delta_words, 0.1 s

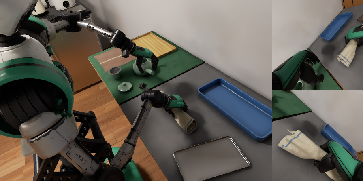R 62 680 572, 5 100 2, 85 -5 52, 2, tips 17 39 120, 20 56 123, 4 54 123, -13 66 121, -27 67 109. L -35 549 757, 4 100 1, -98 4 -17, 45, tips 15 -17 124, 21 -76 126, 4 -77 125, -13 -77 122, -28 -80 109. Base. Camera 692, -12 66 74, 98 17 0

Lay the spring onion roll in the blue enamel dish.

R down 1 tipaway 0 close 2t502514495i500490497m500496499r500498500l500498500 L right 0 open 1t500500500i500500500m500500500r500499500l500500500 B500500500
